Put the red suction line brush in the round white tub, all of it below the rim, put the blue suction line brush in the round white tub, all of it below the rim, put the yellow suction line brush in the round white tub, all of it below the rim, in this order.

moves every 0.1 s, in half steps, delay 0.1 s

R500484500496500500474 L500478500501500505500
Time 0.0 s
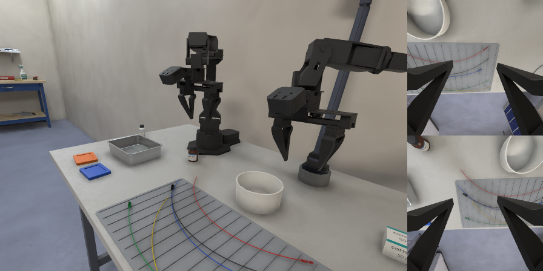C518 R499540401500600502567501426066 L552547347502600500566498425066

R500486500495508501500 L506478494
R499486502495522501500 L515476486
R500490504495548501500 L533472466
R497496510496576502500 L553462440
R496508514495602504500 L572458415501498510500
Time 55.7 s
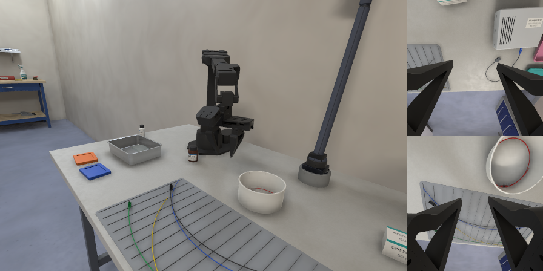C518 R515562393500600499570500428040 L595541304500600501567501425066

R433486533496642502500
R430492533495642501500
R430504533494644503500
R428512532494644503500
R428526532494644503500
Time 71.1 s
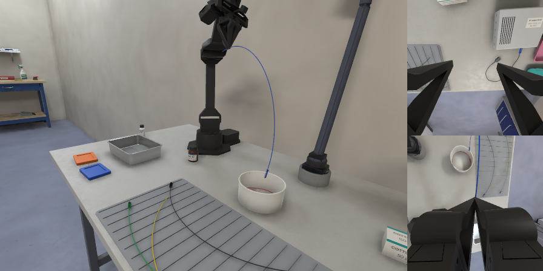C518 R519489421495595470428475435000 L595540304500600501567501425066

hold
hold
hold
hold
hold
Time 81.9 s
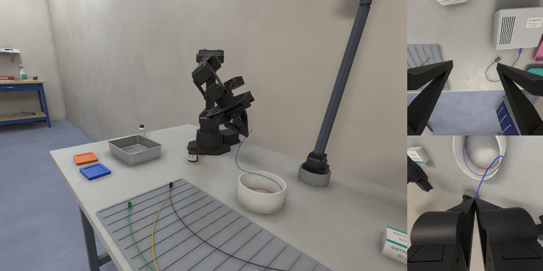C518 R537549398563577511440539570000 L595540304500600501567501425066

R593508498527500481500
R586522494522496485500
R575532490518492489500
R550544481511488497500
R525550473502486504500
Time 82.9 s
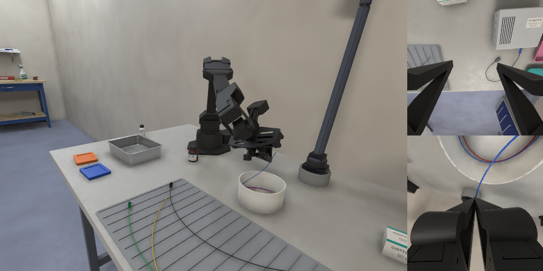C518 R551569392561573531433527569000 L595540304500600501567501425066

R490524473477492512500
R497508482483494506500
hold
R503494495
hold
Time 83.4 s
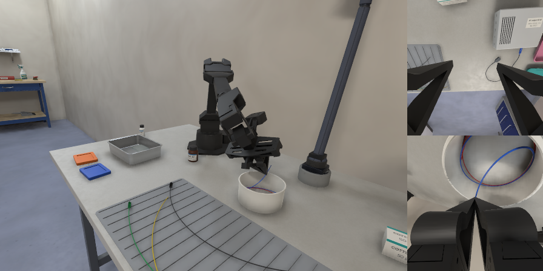C518 R549574389555580525428530563000 L595540304500600501567501425066

hold
R503494495495498501500
R502500492491498504500
R501508487482496508500
R502518480473494515500
R505520475466492519500
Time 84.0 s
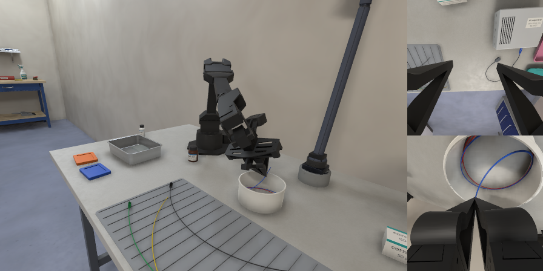C518 R548577387552582522427530561000 L595540304500600501567501425066

R509516473460494525500
R512508472460496530500
R512502472459498534500
R512498472463506536500
R514496471466512536500
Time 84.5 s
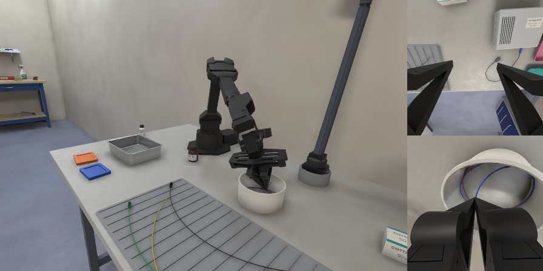C518 R549585384537593507420528554000 L595540304500600501567501425066

R516494472467520529500
R518492473468526523500
R518492473467534513500
R515490474466540506500
R511486474464544502500
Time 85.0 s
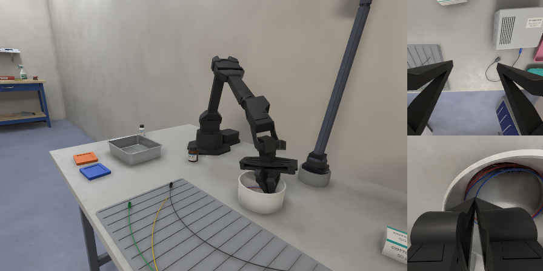C518 R551591380515598485426521564000 L595540304500600501567501425066

R507480476463544500500
R506474478466536499500
R506470482473524498500
hold
hold
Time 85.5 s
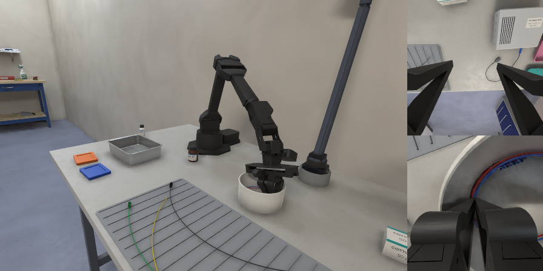C518 R552593377507594466445532577000 L595540304500600501567501425066

hold
hold
R507466492492500498518
hold
R507466492
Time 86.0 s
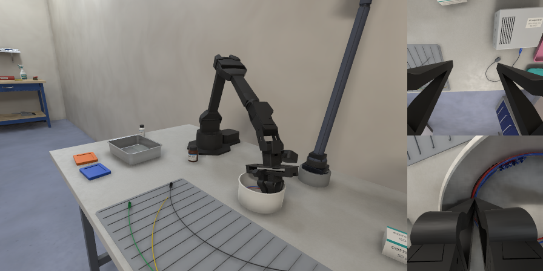C518 R551593377507594465445533577004 L595540304500600501567501425066

hold
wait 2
R507464492
R507456492
R507442492
R507420492
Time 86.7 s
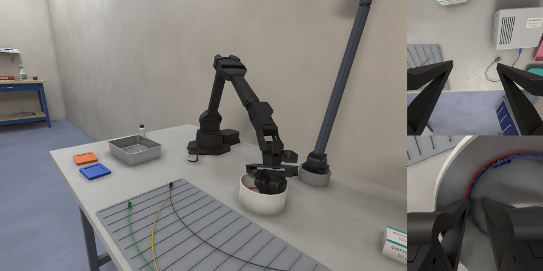C518 R551593377506594465445532577018 L595540304500600501567501425066

R508398491
R508376486
R508360486
R509358489
R509364489490500497500
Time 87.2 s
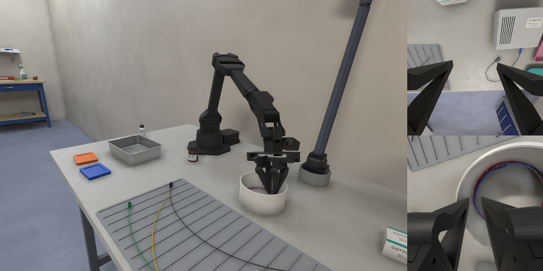C518 R551580377506594466445532577018 L595540304500600501567501425066

R508392491
hold
hold
hold
R504454493493510492515
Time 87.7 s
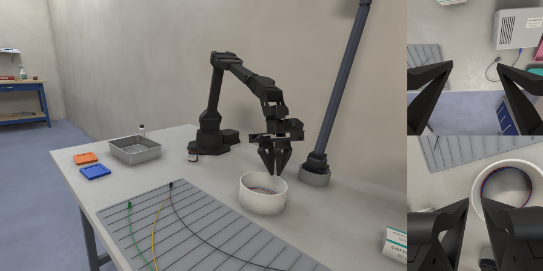C518 R551569377506594466446531578018 L595540304500600501567501425066

R497452494498526487500
R482446494506552478500
R465444493513578473500
R447444492520602470500
R436446491523618467500
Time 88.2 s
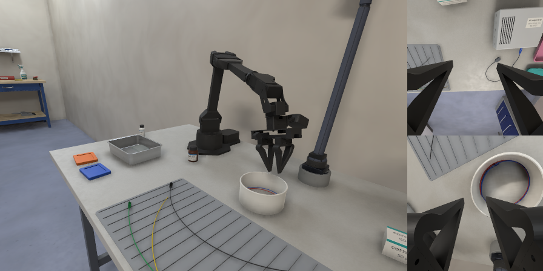C518 R550567378506595470467530590033 L595540304500600501567501425066

R432456493524626470500
R432462493525630473500
R430466494522632478500
R429472496518632480500
R426476496514634483500
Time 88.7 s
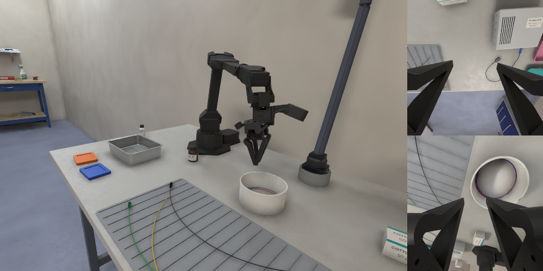C518 R536561378504599486561509578033 L595540304500600501567501425066

R421480496511634485500
R419484497507636488500
R414488497506636490500
R411492497505636491500
R409498498506636494500
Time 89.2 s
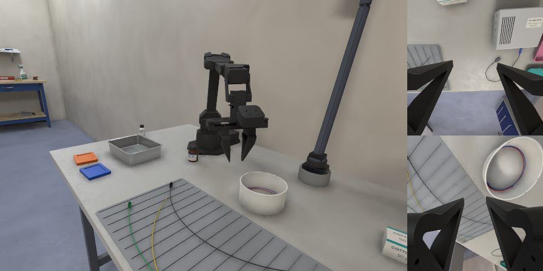C518 R521561378502600493600497495033 L595540304500600501567501425066

R409500498505636496500
R410500499504634498500
R412500500503634499500
R413500498500636500500
R413502498499636502500
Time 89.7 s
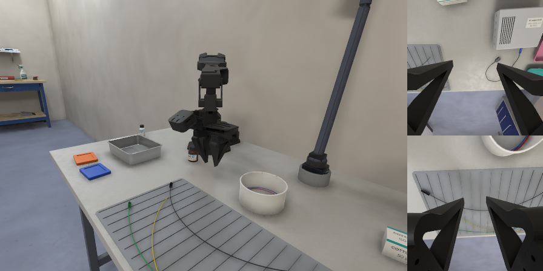C518 R505564379500600498560498420033 L595540304500600501567501425066

R418502499499636502500
R423506497498636503500
R429512498496636502500
R435522497496636502500
R440532496496636502500
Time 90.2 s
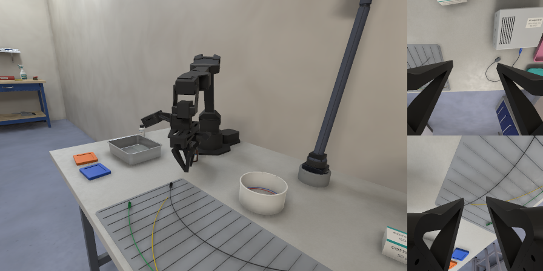C518 R489568380498600501459501409033 L595540304500600501567501425066

R443546499496636502500
R446556501496634502500
R451560502496626502500
R456558500499612502500
R466544499499586502500
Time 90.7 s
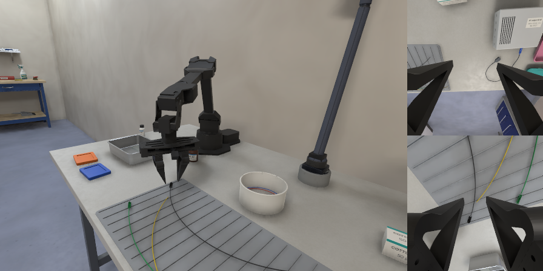C518 R479580380498600502402499480033 L595540304500600501567501425066

R478528499497558501500
R488512497497532501500
R493500496497516501500
hold
hold
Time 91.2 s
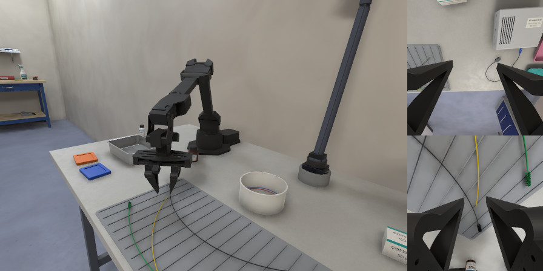C518 R476586381499600503401499513033 L595540304500600501567501425066

R493494496497504501481
R490498497
R488510497497506501500
R483520497496508500500
R485532498497508501500
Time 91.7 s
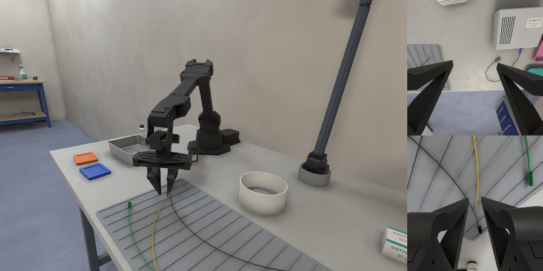C518 R476587381499600503401499514014 L595540304500600501567501425066

R489538498
R495536497
R496528495
R496516495
R496508495497502501500
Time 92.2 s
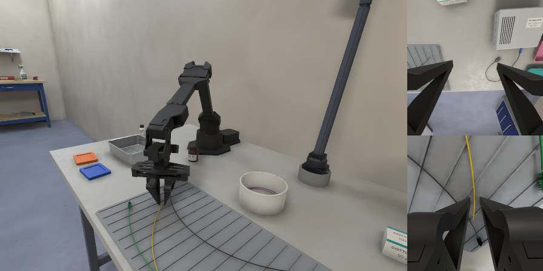C518 R475595381499600503401499517014 L595540304500600501567501425066

hold
hold
R496508495497502501486
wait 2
R506506494
hold
